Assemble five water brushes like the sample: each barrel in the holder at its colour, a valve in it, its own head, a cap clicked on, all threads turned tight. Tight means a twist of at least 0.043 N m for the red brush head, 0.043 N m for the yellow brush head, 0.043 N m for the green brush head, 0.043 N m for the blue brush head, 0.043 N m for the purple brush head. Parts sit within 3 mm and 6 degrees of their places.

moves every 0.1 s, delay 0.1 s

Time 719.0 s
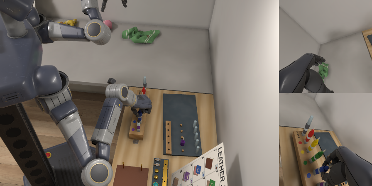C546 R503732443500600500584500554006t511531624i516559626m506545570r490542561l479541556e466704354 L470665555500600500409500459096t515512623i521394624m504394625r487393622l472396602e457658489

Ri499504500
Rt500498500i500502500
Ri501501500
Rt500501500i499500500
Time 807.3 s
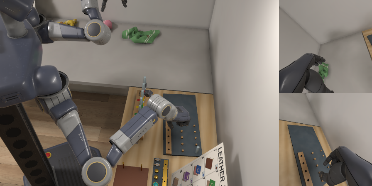C546 R542729421499600500582501558009t515530624i515564625m506543574r490540566l478539559e469696351 L470665555500600500409500459096t515512623i521394624m504394625r487393622l472396602e457658489

R541518477e513500511
R539517479500499499500e515498512
R530513483
R520508488
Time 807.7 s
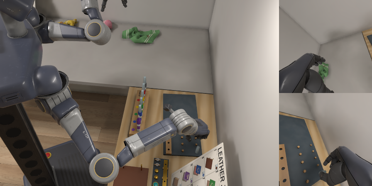C546 R560737412499600500580500560009t515530624i515564625m506543574r490540566l478539559e474696355 L470665555500600500409500459096t515512623i521394624m504394625r487393622l472396602e458658489

R510503494
R502500499
hold
R498499501500500500500
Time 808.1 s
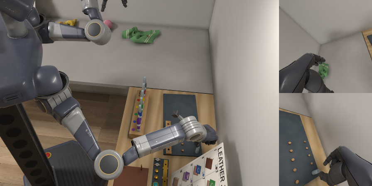C546 R566740408500600500580500560009t515530624i515564625m506543574r490540566l478539559e477696357 L470665555500600500409500459096t515512623i521394624m504394625r487393622l472396602e457658489

hold
R499500500
R498506500
R496514500
